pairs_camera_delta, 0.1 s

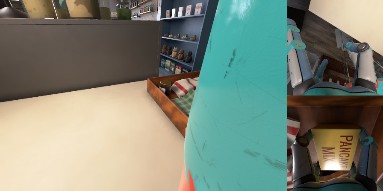R 378 6 494, 0 85 52, -42 47 -77, 114, tips 0 -61 124, 66 0 124, 0 66 124, -61 0 124. L -339 122 -71, 1 85 53, -10 -52 85, 58, tips 0 35 123, 97 0 108, 0 -36 123, -96 0 108. Base. Head -59 31. Camera 295, 0 -85 -52

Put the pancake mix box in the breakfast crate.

R: position x=+1 y=+1 z=+1 rotation rx=-0.1 ry=+0.1 rz=-0.2 grip=+4 thumb thumb_x=+0 thumb_y=-2 thumb_z=+1 index index_x=+3 index_y=+0 index_z=+1 middle middle_x=+0 middle_y=+2 middle_z=+1 ring ring_x=-2 ring_y=+0 ring_z=+1 | L: position x=+0 y=+0 z=+0 thumb thumb_x=+0 thumb_y=+0 thumb_z=+0 index index_x=-1 index_y=+0 index_z=+0 middle middle_x=+0 middle_y=+0 middle_z=+0 ring ring_x=+1 ring_y=+0 ring_z=+0 | base forward=+0 left=+0 turn_left=+0.0
